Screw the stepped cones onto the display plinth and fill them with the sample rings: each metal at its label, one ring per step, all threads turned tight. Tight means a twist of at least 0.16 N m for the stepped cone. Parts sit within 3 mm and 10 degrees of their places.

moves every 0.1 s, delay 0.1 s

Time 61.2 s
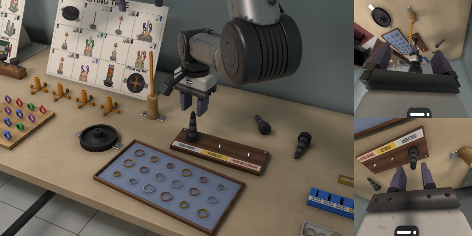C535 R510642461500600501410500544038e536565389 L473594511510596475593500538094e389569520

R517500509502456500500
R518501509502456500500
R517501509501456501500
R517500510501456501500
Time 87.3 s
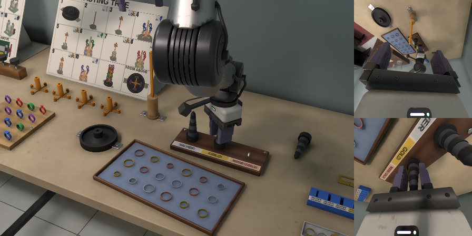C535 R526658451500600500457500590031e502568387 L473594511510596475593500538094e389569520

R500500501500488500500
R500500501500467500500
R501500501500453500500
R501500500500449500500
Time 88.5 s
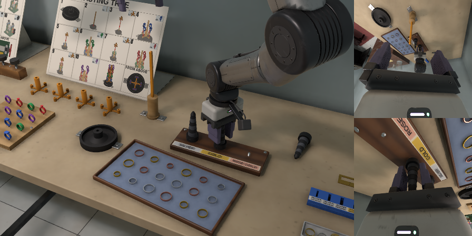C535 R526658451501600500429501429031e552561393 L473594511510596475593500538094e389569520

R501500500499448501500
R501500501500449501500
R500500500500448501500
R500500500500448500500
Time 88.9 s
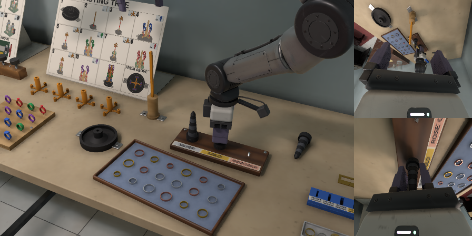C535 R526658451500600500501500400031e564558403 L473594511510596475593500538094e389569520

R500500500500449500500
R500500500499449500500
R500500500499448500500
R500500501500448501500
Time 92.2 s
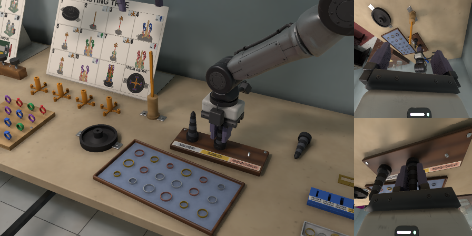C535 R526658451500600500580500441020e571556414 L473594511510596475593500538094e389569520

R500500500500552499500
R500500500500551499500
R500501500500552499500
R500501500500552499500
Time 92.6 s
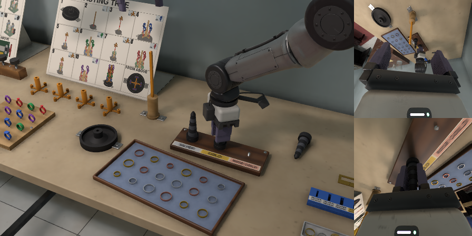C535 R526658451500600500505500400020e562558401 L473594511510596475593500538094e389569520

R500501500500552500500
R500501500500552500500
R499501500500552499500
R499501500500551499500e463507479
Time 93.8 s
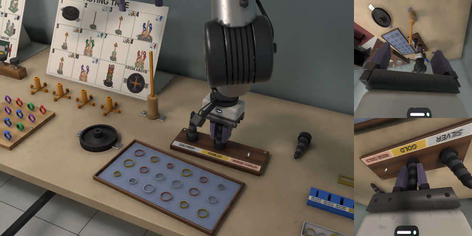C535 R526658451500600499421500561020e516566384 L473594511510596475593500538094e389569520

R499501500500530499500
hold
hold
hold
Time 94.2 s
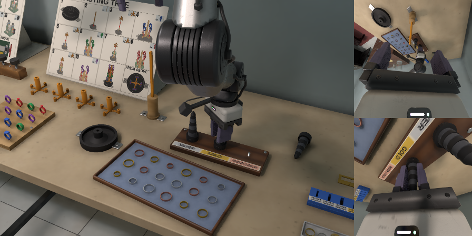C535 R526659451500600500456500590020e503567387 L473594511510596475593500538094e389569520

R500500499500500500500
hold
hold
hold
R500500499500499500511
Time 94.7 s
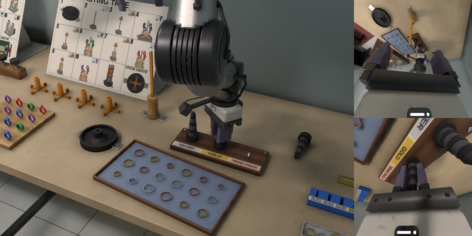C535 R526659451500600500457500590020e503567387 L473594511510596475593500538094e389569520

hold
hold
hold
hold
hold
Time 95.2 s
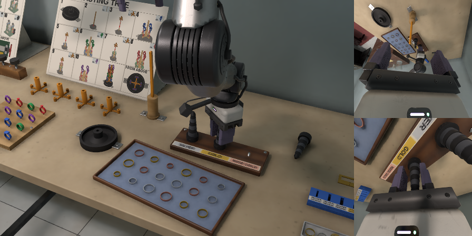C535 R526659450500600500457500590031e503567386 L473594511510596475593500538094e389569520

R499500502500491500500
R499500502500471500500
R500500501500454500500
R500500500500449500500
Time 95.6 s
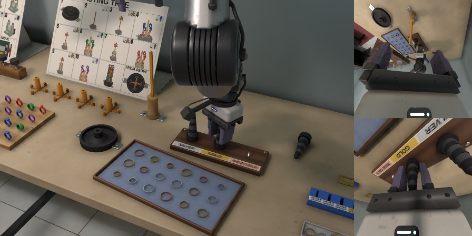C535 R526659451500600500426500567031e513567385 L473594511510596475593500538094e389569520

R500500500500448500500
R500500501500448500500
R500500500500448501500
R500500500499448501500
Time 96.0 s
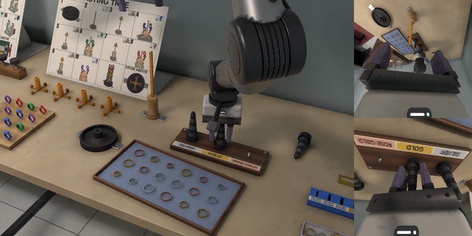C535 R526659451501600500400501504031e529565385 L473594511510596475593500538094e389569520

R500500500499449500500
R500500500500449501500
R500500500500449501500
R501500500500448501500
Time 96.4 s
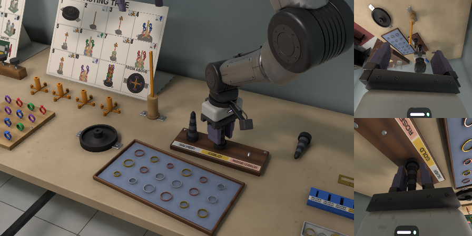C535 R526659451500600500427500432031e548562391 L473594511510596475593500538094e389569520

R500500500500448501500
R501500500499449500500
R500500500499449500500
R500500501500448501500
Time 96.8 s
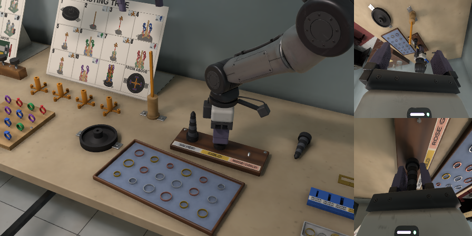C535 R526659451501600499496499400031e561559401 L473594511510596475593500538094e389569520

R500500500500448501500
R500500500500448500500
R500500500500449500500
R500500501499448500500
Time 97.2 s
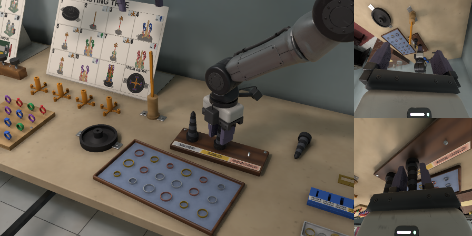C535 R526659451501600500569500427031e569556410 L473594511510596475593500538094e389569520

R500500500499448500500
R500500500499449501500
R500499500499449501500
R500499501500448501500
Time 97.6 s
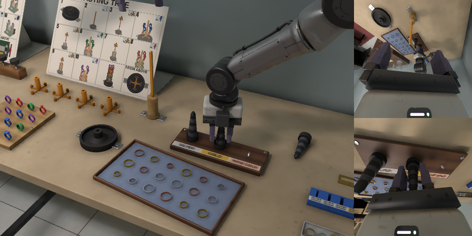C535 R526659451500600499600500498031e574554421 L473594511510596475593500538094e389569520

R500500500500448500500e506497520
R500500500500448500500
R499500500499457501500
R500500501500477500500
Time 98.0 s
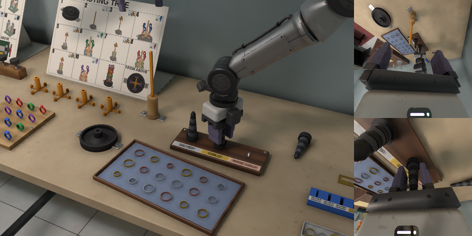C535 R526659451500600500568500573031e578552432 L473594511510596475593500538094e389569520

hold
hold
hold
R500500500499500500469
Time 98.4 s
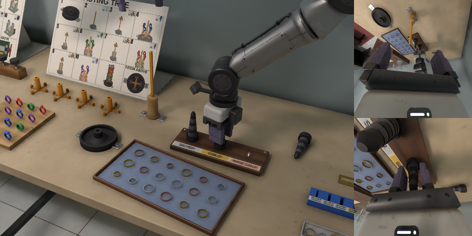C535 R526659451501600500564500577031e578552433 L473594511510596475593500538094e389569520

hold
hold
hold
hold
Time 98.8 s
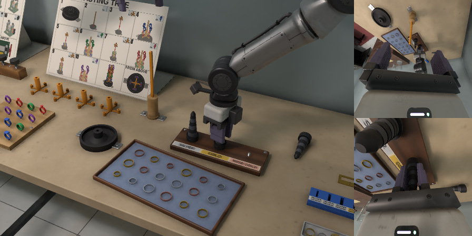C535 R526659451501600499564500577020e578552433 L473594511510596475593500538094e389569520

hold
R500500500500509500500
R500500500501529500500
R500500500501545500500
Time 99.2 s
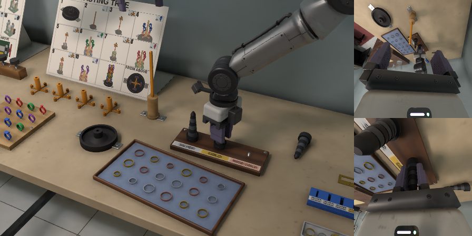C535 R526659451501600499572500569020e578553433 L473594511510596475593500538094e389569520

R499500500501551500500
R499500500501552500500
R499500500500552500500
R499500500500552499500
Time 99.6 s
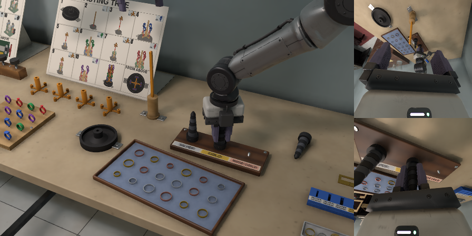C535 R526659451500600499599500489020e575554421 L473594511510596475593500538094e389569520

R500500500500551499500
R500500500500552499500
R500500500500552499500e484505475
R500500500500551499500
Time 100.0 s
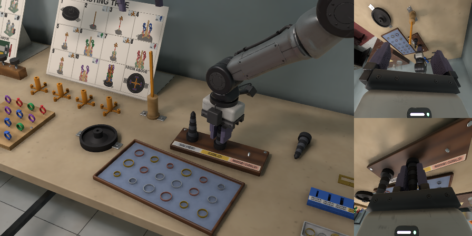C535 R526659451500600500570500429020e571556414 L473594511510596475593500538094e389569520

R500500500500552499500
R500500500500552499500
R500500500500552499500
R500500500500552499500
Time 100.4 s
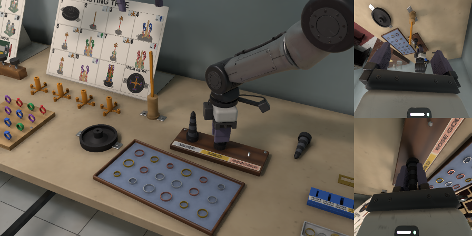C535 R526659451500600500489500401020e561558401 L473594511510596475593500538094e389568520

R500500500500552500500
R500500500500551500500
R500500500500552500500
R500500500500551500500
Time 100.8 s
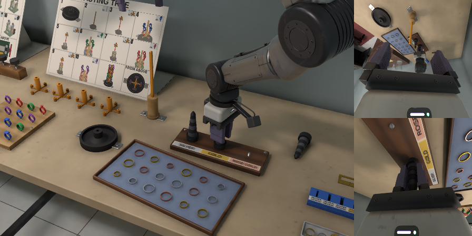C535 R526659451500600500421500438020e549561392 L473594511510596475593500538094e389568520

R499500500500551500500e459508481
R499500500500552500500
R499501500500552500500
R499501500500551499500
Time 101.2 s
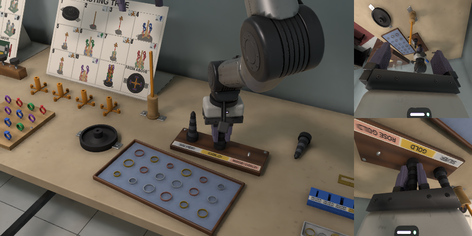C535 R526659451500600500401500512020e531564385 L473594511510596475593500538094e389568520

R499501500500552499500
R499501500500552499500
R499501500500551499500
R499501500500543499500
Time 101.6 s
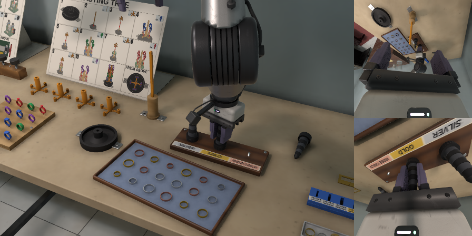C535 R526659451500600500431500573020e515566385 L473594511510596475593500538094e389568520

R499501500500523499500
hold
R499501500500500500500
hold
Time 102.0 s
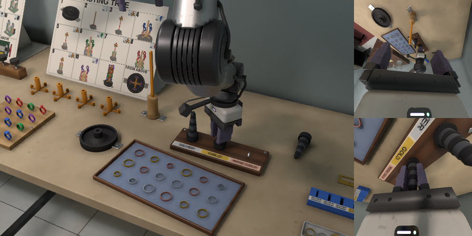C535 R526659451500600500457500590020e503567387 L473594511510596475593500538094e389568520

hold
R500500499500500500500
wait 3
R500500500500499500511
hold
hold
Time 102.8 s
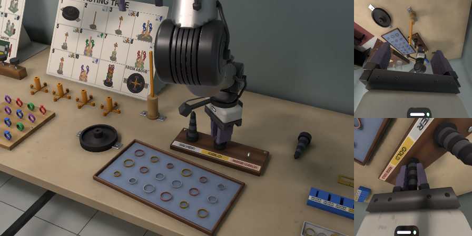C535 R526659451500600500458500591020e502567387 L473594511510596475593500538094e389568520

hold
hold
hold
R499500501500494500500
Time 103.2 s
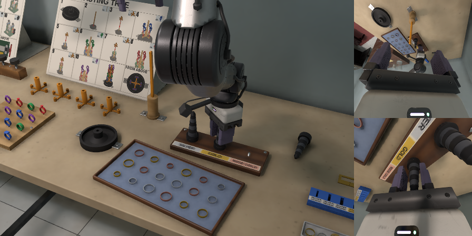C535 R526659451500600500457500590031e503567387 L473594511510596475593500538094e389568520

R499500501500475500500
R499500501500456500500
R501500500500449500500
R500500500500448500500
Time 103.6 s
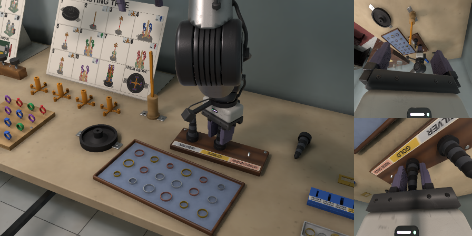C535 R526659451500600500422500562031e518566384 L473594511510596475593500538094e389568520

R500500500499448500500
R500500500499448501500
R501500500500448501500
R500500500500449501500
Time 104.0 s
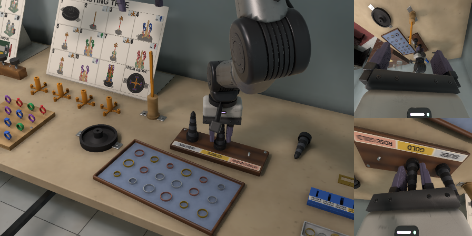C535 R526659451501600500401500488031e539563387 L473594511510596475593500538094e389568520

R500500500500449500500
R500500500500448500500
R500500500499448501500
R500500500499449501500
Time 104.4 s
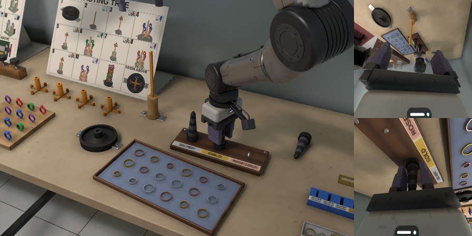C535 R526659451501600500439500421031e554560396 L473594511510596475593500538094e389568520

R501500501500449501500
R500500500500448500500
R500500500500448500500
R500500500499448501500
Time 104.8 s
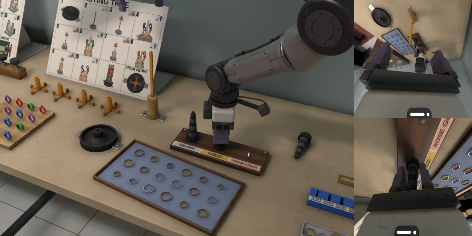C535 R526659451501600500513500401031e565558405 L473594511510596475593500538094e389568520

R501500500499449500500
R500500500500449500500
R499500500500448501500
R500499501499448501500
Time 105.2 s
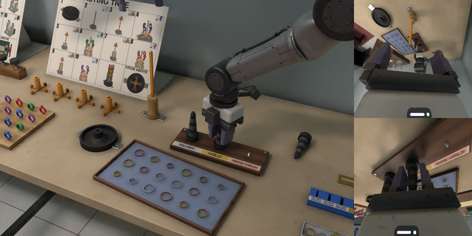C535 R526659451501600500579500439031e572556415 L473594511510596475593500538094e389568520

R501499500499449500500
R500500500500449500500
R499500500500448501500
R500500501499448500500e506497521
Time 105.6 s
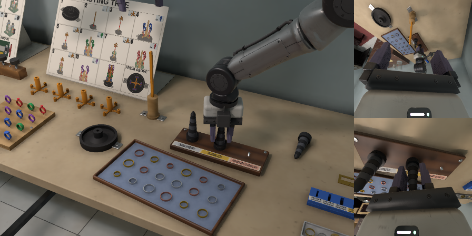C535 R526659451500600500599500513031e576554425 L473594511510596475593500538094e389568520

R500500500499448500500
R499500499499454501500
R500500501500473500500
R500500501500491500500
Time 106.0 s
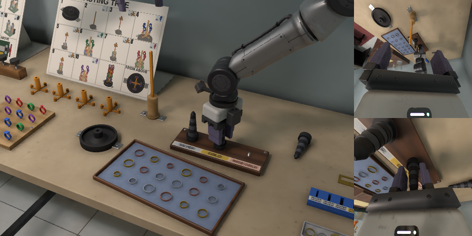C535 R526659451500600500566500575031e578552433 L473594511510596475593500538094e389569520

R500500499
hold
hold
R500500500500501500469
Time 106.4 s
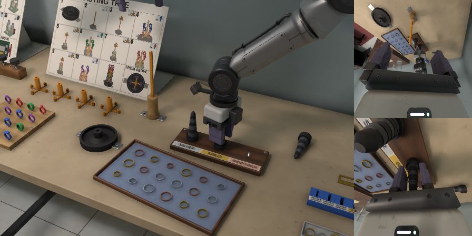C535 R526659451500600500564500577031e578552433 L473594511510596475593500538094e389569520

hold
R500500500500500500500
hold
hold
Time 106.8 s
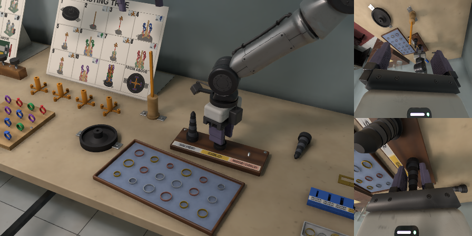C535 R526659451500600499564500577028e578552433 L473594511510596475593500538094e389569520

hold
hold
R499500500500514500500
R499500500500535500500
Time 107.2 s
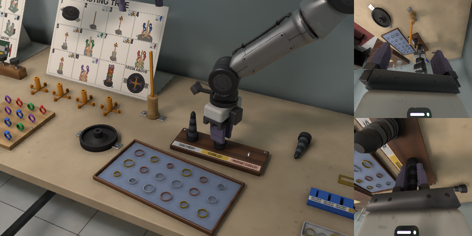C535 R526659451500600499566500575020e578553432 L473594511510596475593500538094e389569520

R499500500500548500500
R499500500501551500500
R499500500501552500500
R500500500500552499500
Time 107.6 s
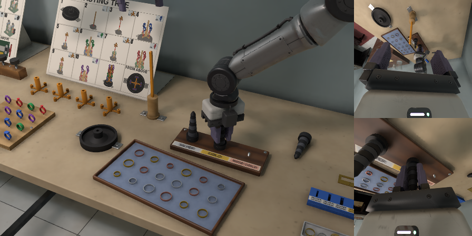C535 R526659451500600500597500523020e576554425 L473594511510596475593500538094e389569520

R500500500500552499500
R500500500500551499500
R500500500500551499500
R500500500500552499500
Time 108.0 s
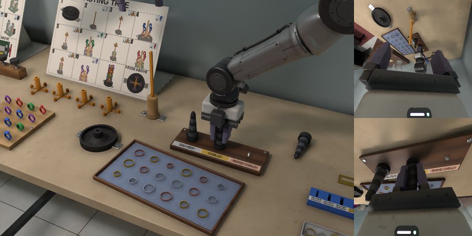C535 R526659451500600500585500447020e572555415 L473594511510596475593500538094e389569520

R500500500500552499500e482506475
R500500500500552499500
R500500500500552499500
R500501500500552499500
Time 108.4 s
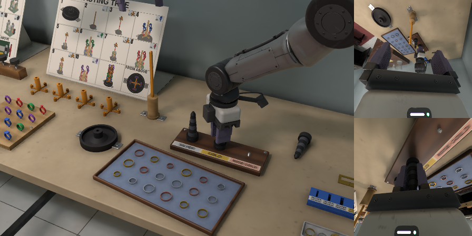C535 R526659451500600500522500403020e565558405 L473594511510596475593500538094e389568520

R500501500500552500500
R500501500500551500500
R500501500500552500500
R500501500500552500500
